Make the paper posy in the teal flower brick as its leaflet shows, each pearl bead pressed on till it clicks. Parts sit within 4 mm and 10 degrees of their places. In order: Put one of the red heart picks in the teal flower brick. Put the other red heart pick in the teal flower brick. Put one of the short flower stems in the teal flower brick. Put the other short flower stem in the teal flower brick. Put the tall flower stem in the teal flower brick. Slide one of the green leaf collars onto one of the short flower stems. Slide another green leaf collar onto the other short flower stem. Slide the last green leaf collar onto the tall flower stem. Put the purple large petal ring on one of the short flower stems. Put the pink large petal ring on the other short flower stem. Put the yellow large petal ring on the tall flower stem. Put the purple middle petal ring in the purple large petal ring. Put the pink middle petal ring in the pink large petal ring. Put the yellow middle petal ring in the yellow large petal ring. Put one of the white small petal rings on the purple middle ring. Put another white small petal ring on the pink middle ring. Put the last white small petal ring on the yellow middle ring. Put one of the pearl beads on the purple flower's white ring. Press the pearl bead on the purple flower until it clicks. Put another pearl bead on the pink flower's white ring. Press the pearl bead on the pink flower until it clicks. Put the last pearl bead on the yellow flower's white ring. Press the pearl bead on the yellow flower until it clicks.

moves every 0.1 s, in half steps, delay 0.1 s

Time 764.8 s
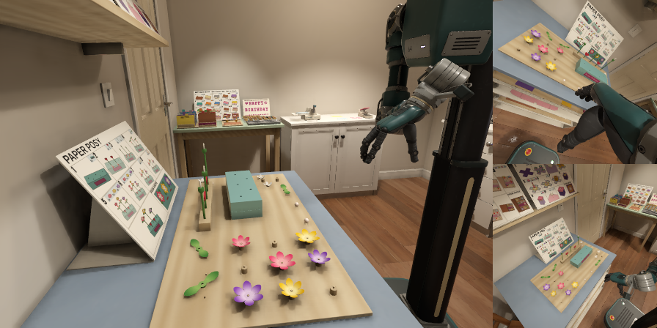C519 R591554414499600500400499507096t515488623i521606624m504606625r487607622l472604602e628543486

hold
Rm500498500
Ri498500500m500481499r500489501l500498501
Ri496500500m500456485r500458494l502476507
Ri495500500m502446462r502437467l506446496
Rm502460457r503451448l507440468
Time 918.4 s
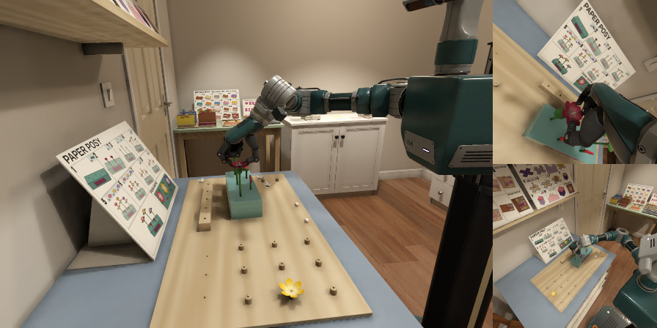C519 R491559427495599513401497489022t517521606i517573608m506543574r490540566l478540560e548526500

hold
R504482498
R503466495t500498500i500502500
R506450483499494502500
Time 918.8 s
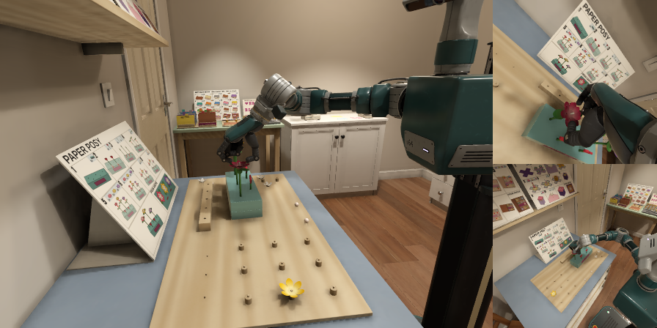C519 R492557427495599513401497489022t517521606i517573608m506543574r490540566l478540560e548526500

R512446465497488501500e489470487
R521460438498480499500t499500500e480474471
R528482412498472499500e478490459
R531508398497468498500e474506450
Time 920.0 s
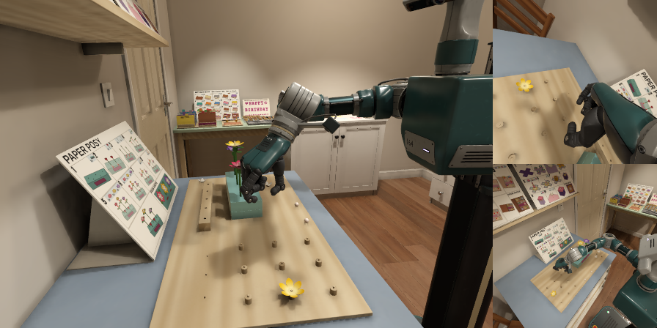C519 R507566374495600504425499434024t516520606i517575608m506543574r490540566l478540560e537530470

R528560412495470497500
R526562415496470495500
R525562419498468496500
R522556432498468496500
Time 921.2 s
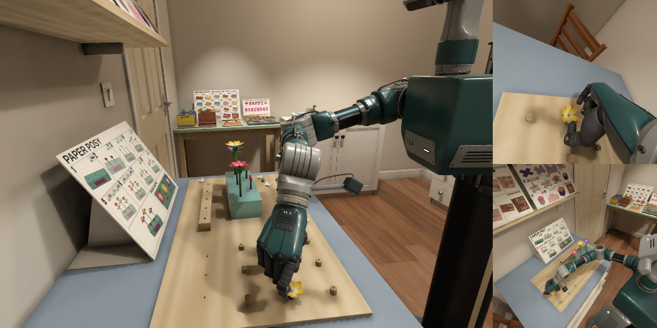C519 R516589346500600500459500409024t516520606i517575608m506543574r490540566l478540560e538543450

R503510499
R503520499
R503522499
R503518499
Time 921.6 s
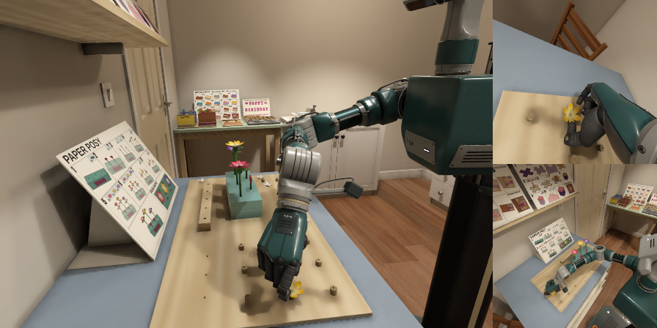C519 R516592346500600500459500409024t516520606i517575608m506543574r490540566l478540560e539545450

R503512499
R502508501
R502504501
hold
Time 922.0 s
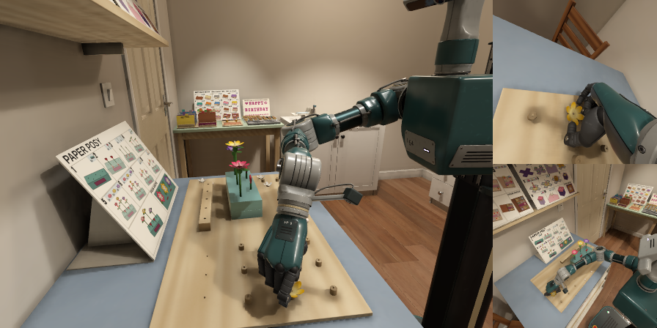C519 R516594346500600500459500409024t516520606i517575608m506543574r490540566l478540560e539546450

R501500498t500502500i500497500
Rt501504500i501495500
R503500499500498500500
Ri501495500
Rt500502500i500495500
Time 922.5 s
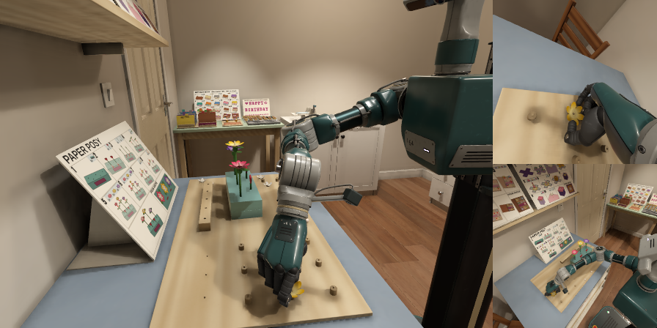C519 R516594346500600500459500409018t517523606i517570608m506543574r490540566l478540560e539546450

Rt500501500i500498500
Rt500499499m500500499r500500499l501500499
Rt500501499i500498499m500500498r500500498l501500498
Rm500500497r500500497
Rl500500498
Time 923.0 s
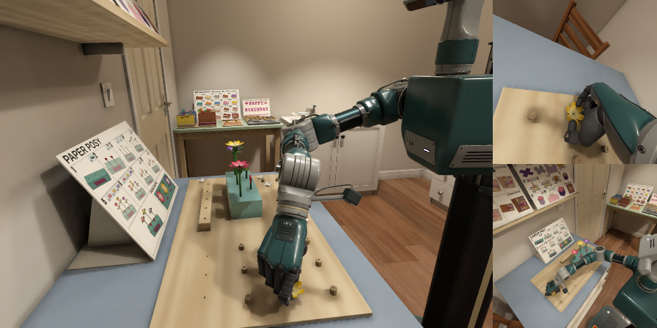C519 R516594346500600500459500409017t517524606i517568607m506543572r490540564l479540558e539546450

Rt500501500
Rr500501499
Rm500500499
R503498499
R503490499
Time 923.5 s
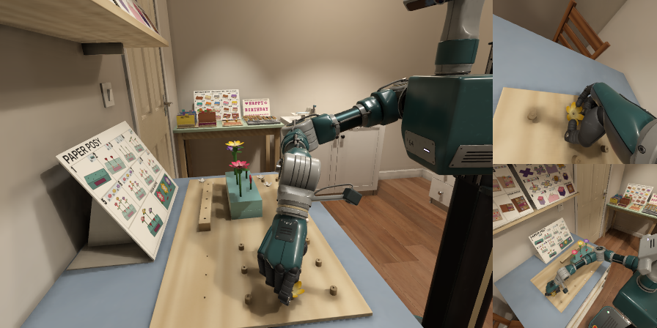C519 R516594346500600500459500409016t517524606i517568607m506543570r490541563l478540557e539546450

R502478501
R500466504
R498458511e493472512
R495446527e488456528
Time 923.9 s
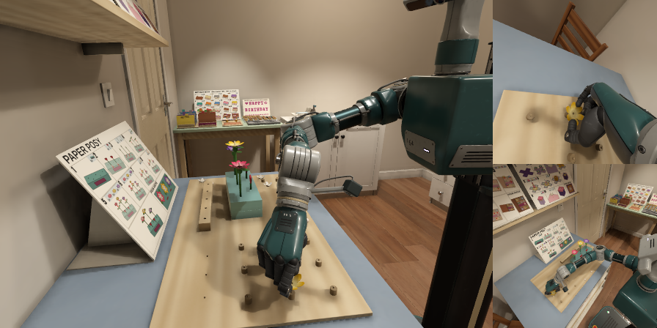C519 R516589346500600500459500409016t517524606i517567607m506543570r490541563l478540557e539545450

R488436547e489456545
R483432567e493462561
R480430579e499468572
R479434590500498500500e504468579
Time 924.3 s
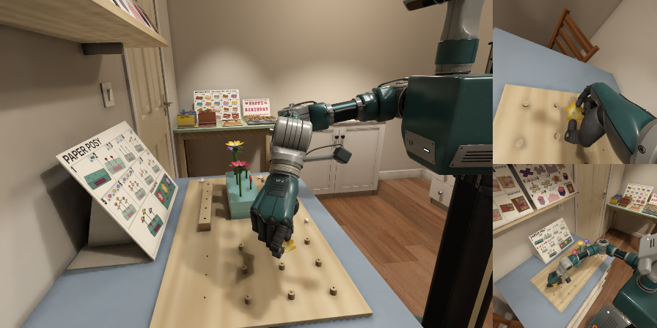C519 R512574360500600500459500409016t517524606i517567607m506543570r490541563l478540557e537534463

R476440593
R475446595
R475448595
R476452598
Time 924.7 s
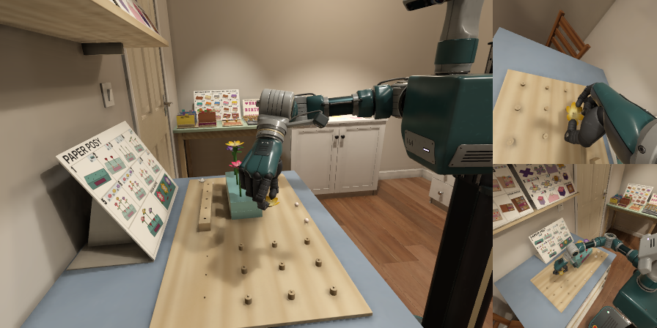C519 R507562380499600499460499408016t517524606i517567607m506543570r490541563l478540557e539529480

R475454599501498498500
R475456599
R473458598e528482561
R475460599e531480561
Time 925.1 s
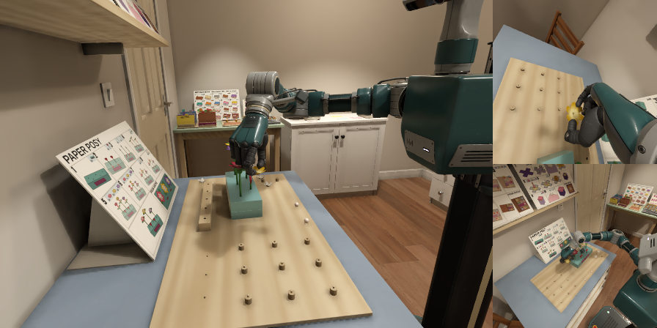C519 R501553402500600499461499408016t517524606i517567607m506543570r490541563l478540557e545526495

R475462599
R474462601502498501500
R474464601
R474466601
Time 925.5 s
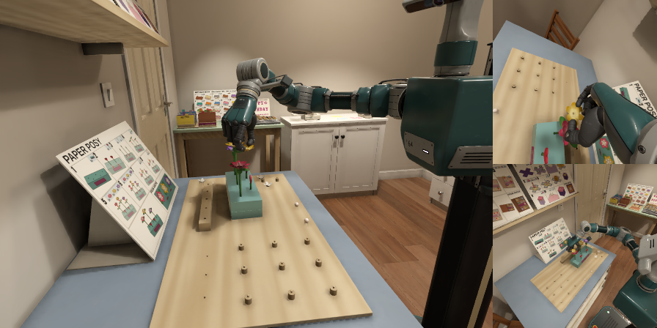C519 R496546421499600500462499408016t517524606i517567607m506543570r490541563l478540557e550524504

R474470597
R478474587e523486528
R482478573501498498500
R488484556
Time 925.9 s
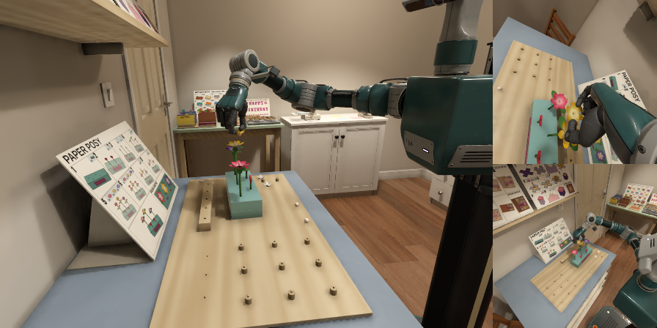C519 R490540441500600500462500408016t517524606i517567607m506543570r490541563l478540557e556522511

R491492539
R495496520
hold
hold
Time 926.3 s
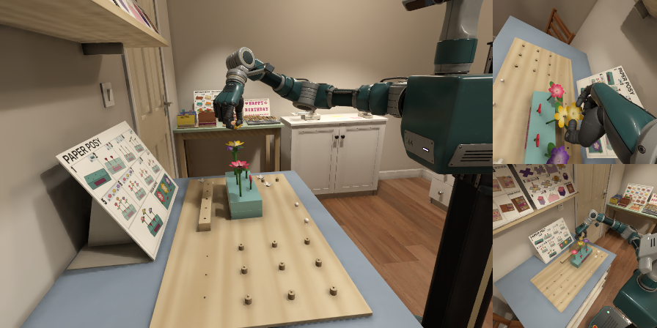C519 R488538449500600500462500407016t517524606i517567607m506543570r490541563l478540557e558521513

hold
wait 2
R503500495
hold
hold
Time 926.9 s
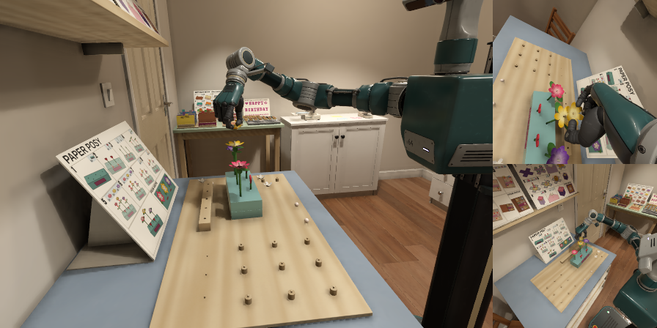C519 R488538449500600500462500407016t517524606i517567607m506543570r490541563l478540557e558521513

hold
R498514496499502502500
R497528493501506503500
R499530495
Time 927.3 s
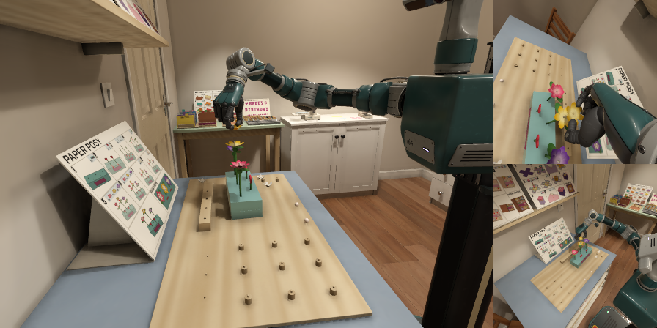C519 R488540448500600500461500408016t517524606i517567607m506543570r490541563l478540557e558523513

R500524496
R501520498
R501516498
R503512499
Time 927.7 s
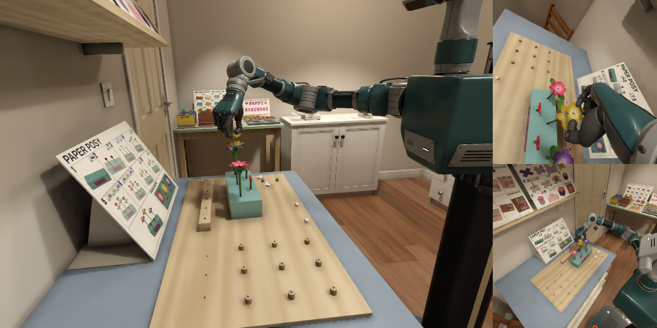C519 R487545448499600500460500408016t517524606i517567607m506543570r490541563l478540557e558525514

R504510498
R503510499
R503510499
R503510499
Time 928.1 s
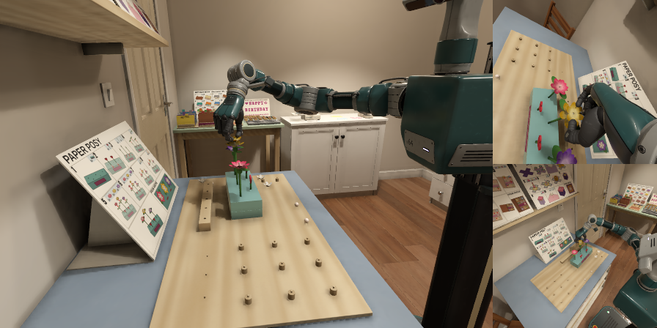C519 R488548448499600500460500408016t517524606i517567607m506543570r490541563l478540557e559526514

R503508499
R503504499t500499500i500499500m500500501r500500501
Rt500498500i500503500m500500503r500500502l500500502
R504500498t499497500i499505500m500500504r500499503
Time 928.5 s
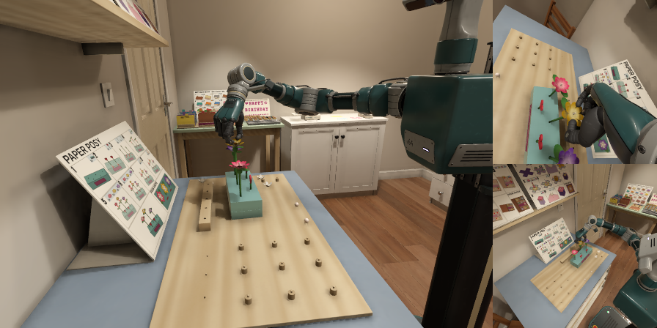C519 R488549448499600500460500408016t517524606i517567607m506543570r490541563l478540557e559527515

Ri499505500r500500502
Rt500499500l501500501
Rr500500501
hold
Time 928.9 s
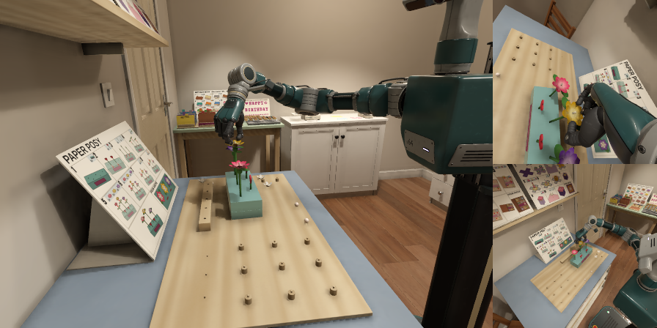C519 R488550448499600500460500408022t516521606i517573608m506543574r490541566l479539559e560527515

hold
R501482498
R498466499t500502500i500498500
R484460511500502500500m500500499r500500499
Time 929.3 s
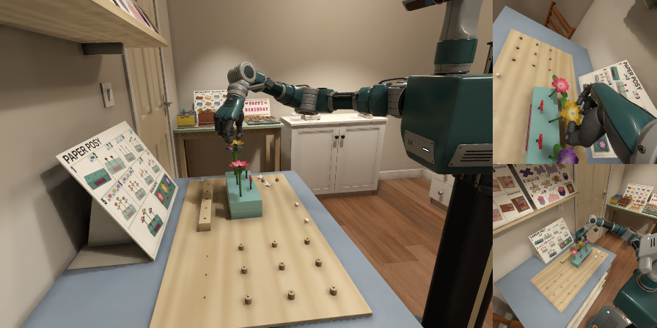C519 R488546449499600500460500408021t517521606i517572608m506543574r490540566l479539559e559525514

R466460529500504500500m500501500r500499500
R457454551500508500500t500501500i500499500m500500499r500500499e489472491
R461448568500512500500m500500501r500500501
R479452585500514500500
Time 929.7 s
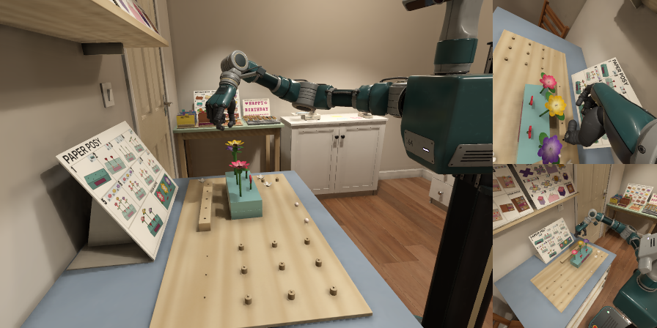C519 R479537459500600500455500411018t517523606i517570608m506543574r490540566l479539559e557520512

R497462594500514500500
R516480598502514501500
R532502594502514501500e553504548
R544530582500514500500r500500499e565516555
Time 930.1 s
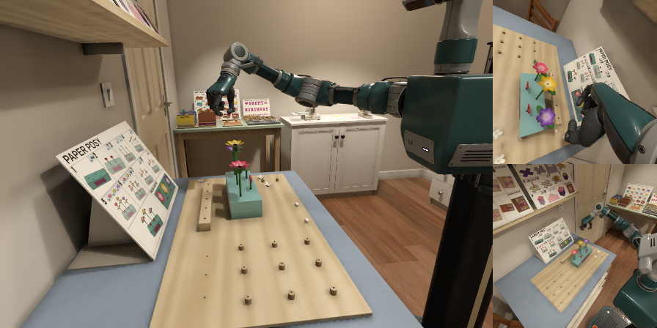C519 R481533479499600500446500416018t517523606i517570608m506543575r490540567l479539559e564518519

R551552570500514500500
R552572553500514500500
R552582538500514500500
R549590527501512498500
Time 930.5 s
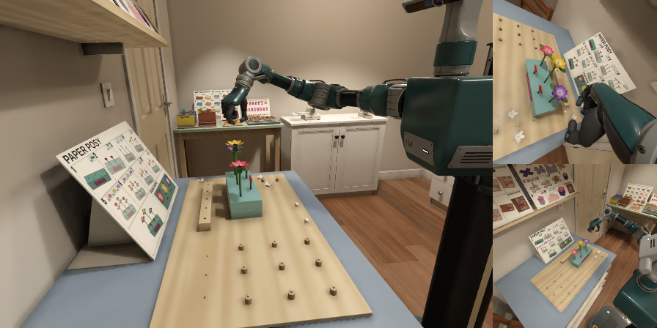C519 R492547492499600500437499422018t517523606i517570608m506543575r490540566l479539559e580525530

R545594518501512498500
R542598511500514500500e564516525
R540598508500514500500
R538596502500514500500
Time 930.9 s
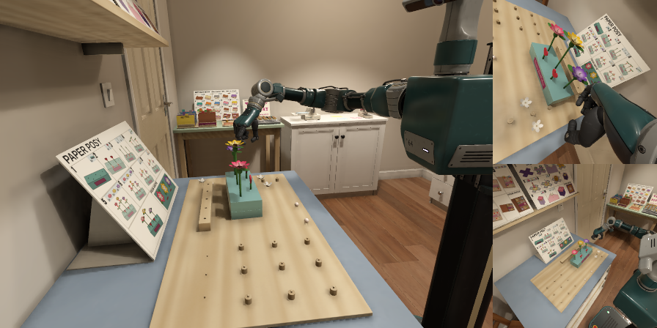C519 R500568496500600500430500428018t517523606i517570608m506543575r490540566l479539559e594529536

R536596498500514500500
R530584497500514500500
R525572497500512500500
R519556495500510500500
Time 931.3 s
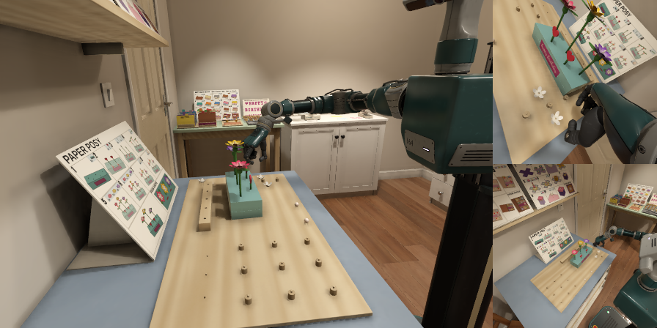C519 R507586495500600500424500436018t517523606i517570608m506543575r490540566l479539559e601532538

R515542495500508500500
R509522496
R504506498
hold
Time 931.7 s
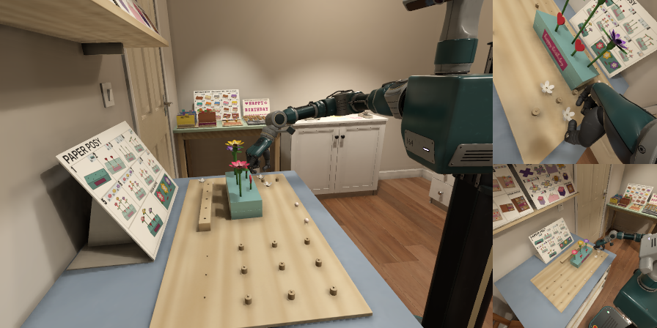C519 R508592495500600500421500438018t517523606i517570608m506543575r490540566l479539559e603532538

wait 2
R503508499
R502518501502500501500
R503522499
R501518498
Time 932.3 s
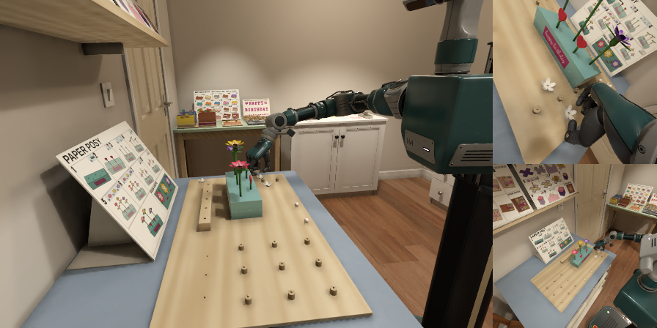C519 R508595496500600500421500438018t517523606i517570608m506543575r490540566l479539559e603533538

R501512498
R501508498
R502504497
hold
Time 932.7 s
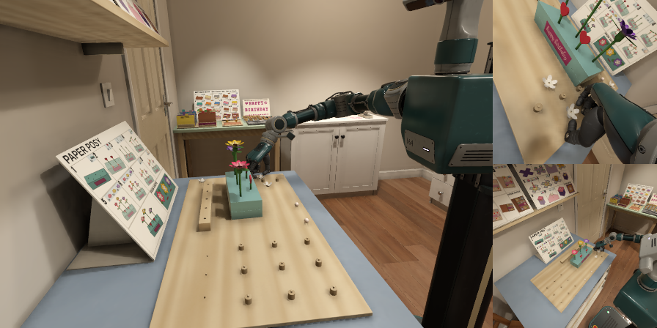C519 R508598496500600500421500438018t517523606i517570608m506543575r490540566l479539559e602534538

hold
Rt500502500i500497500
Rt501505500i501495500
hold
Ri501495500
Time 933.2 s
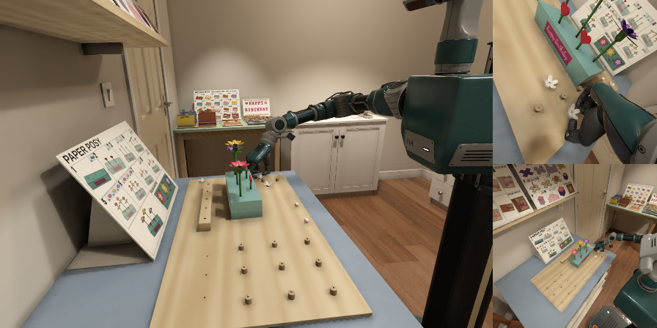C519 R508598495500600500421500438014t517526606i517567608m506543575r490540566l479539559e602534538

Rt500502500i500495500
Ri500495500
Rt500502500i500495500
Rt500502500i500499500
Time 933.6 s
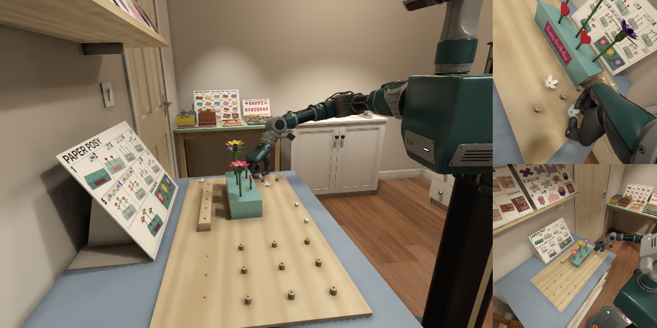C519 R508597495500600500421500438008t517529606i518561608m506543575r490540566l479539559e602534538

Rt500500499i500499499m500500499r500500499
R503500499m500500497r500501498l500500499
Rt500502499i500497499l500500498
Rm500500497r500500498
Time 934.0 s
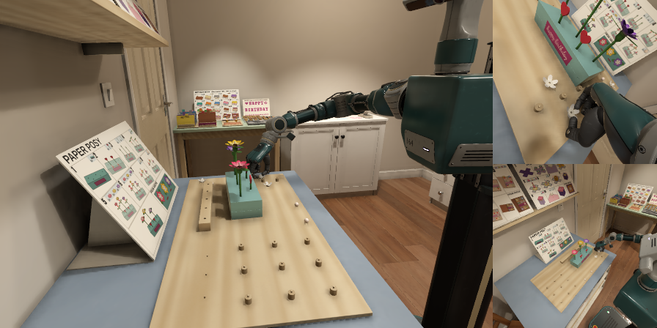C519 R508598496500600500421500438008t517529606i518561608m507543572r490541564l479540558e603534538

hold
hold
R502490497
R502478497
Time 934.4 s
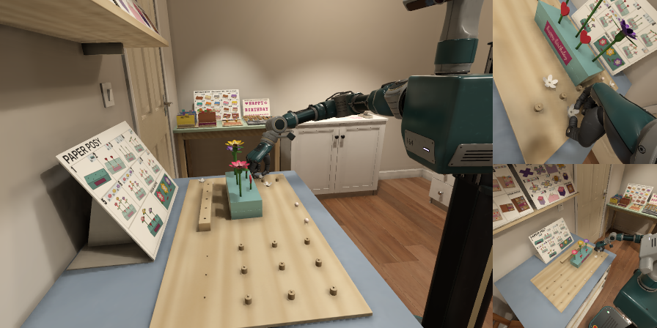C519 R509597496500600500421500438007t517530606i518561608m507543570r490540563l479539557e603534538

R499468497500498500500
R499460497500496500500
R497444493500490500500
R495428490500486500500
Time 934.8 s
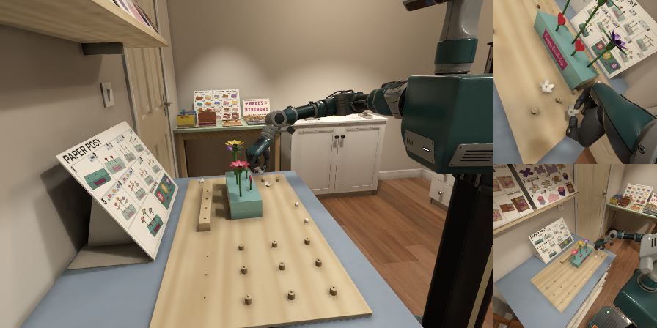C519 R508589495500600500424500436007t517530606i518561608m507543570r490540563l479539557e603532538

R488412486500484500500e480486498
R484402481500484500500e466482494
R476400474500484500500
R470404465501484498500
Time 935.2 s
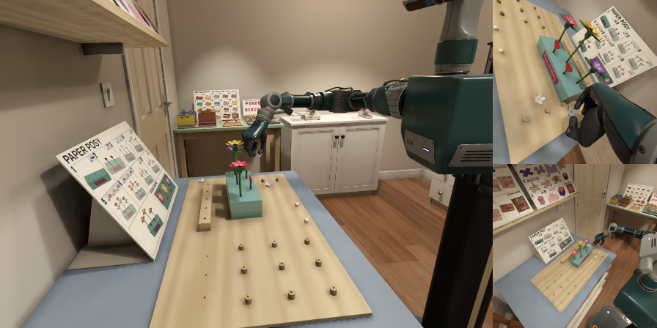C519 R504569492499600500432500427007t517530606i518561608m507543570r490540563l479539557e596529537

R460410457501484498500
R453414453500484500500
R448426447500482500500
R445442444500482500500
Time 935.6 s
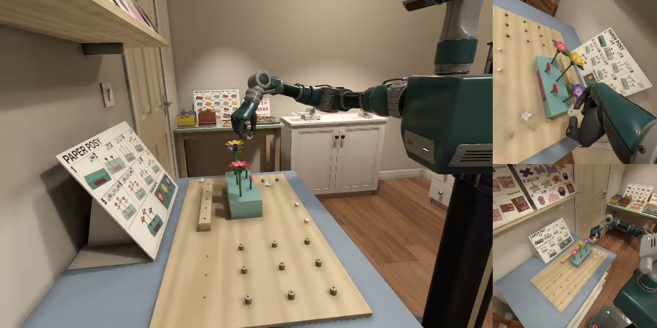C519 R496553484500600500440500420007t517530606i518561608m507543570r490540563l479539557e584528532

R445468444500484500500
R453492451500486500500
R468512464499488502500e464502471
R485522479499490502500e483506485
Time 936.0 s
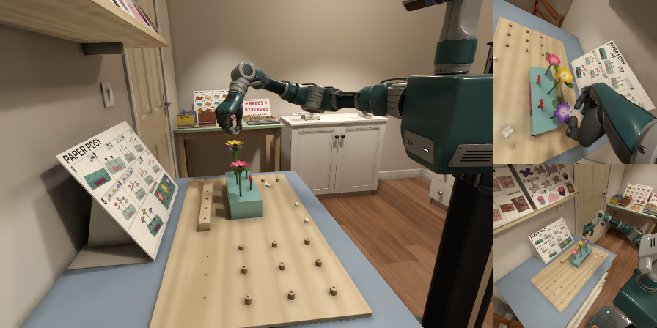C519 R484548472500600500450500413007t517530606i518561608m507543570r490540563l479539557e566526521

R496516491e494506494
R499506497502498501500e495500497
Re498498499
hold
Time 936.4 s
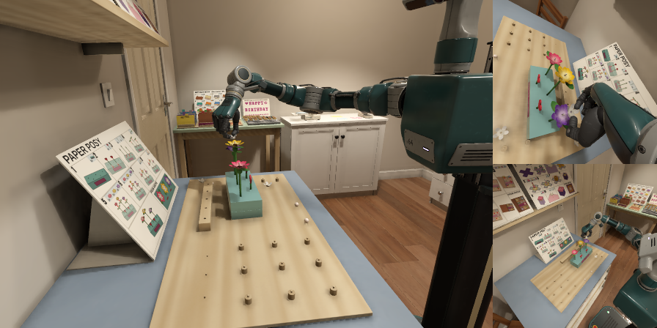C519 R483551472500600500453500412007t517530606i518561608m507543570r490540563l479539557e566526520

R502502497t501500500r500501499l500500499
R504512498500502507500
R507518497499504513500
R508520498500504516500
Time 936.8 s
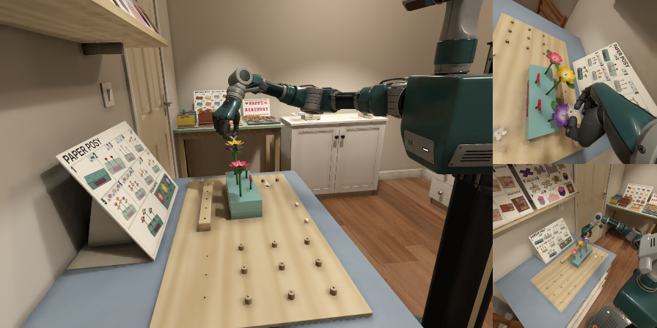C519 R483553471495600500452498413007t518530607i518561608m507543570r490541562l478539556e568528522

R507518497500504516500
R504514498
R502510497
R502508497
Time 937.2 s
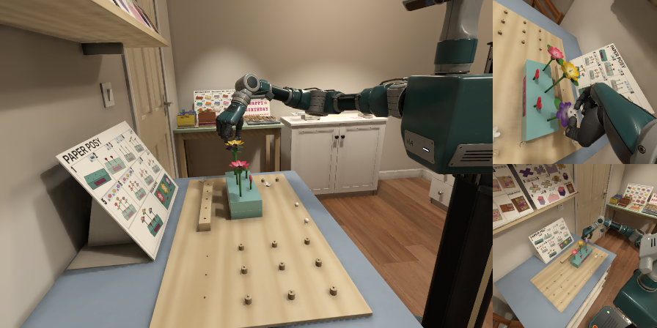C519 R484556471488599500450494413007t518530607i518561608m507543570r490541562l478539556e572530525

R502508497
R503508499
R501508498t499501500
R501506498t499500500i500499500
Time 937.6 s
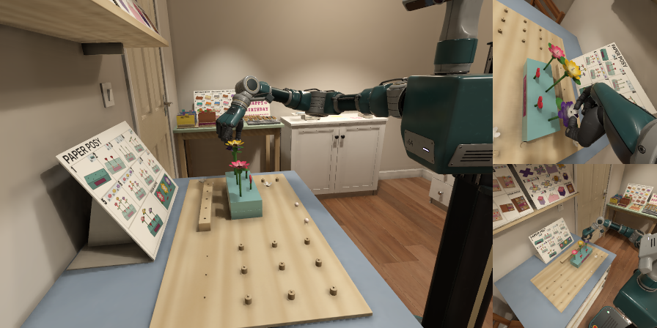C519 R484558471488599500450494413007t518530607i518561608m507543570r490541562l478539556e572530525

Rt500499500i500501500
Rt501498500i500502500
Rt501497500i500502500
Rt500498500i500504500m500500501r500500501l500500501
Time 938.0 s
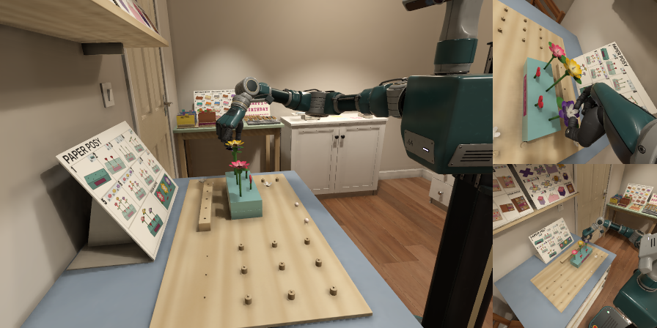C519 R484559471488599500450494413010t518528607i518563608m507543570r490541562l478539556e572531525

Rt499500499m500500502r500500502l500500502
Rm500500503
Rr500500502l500500502
Ri500500499m500500502
Rr500499501l501500501
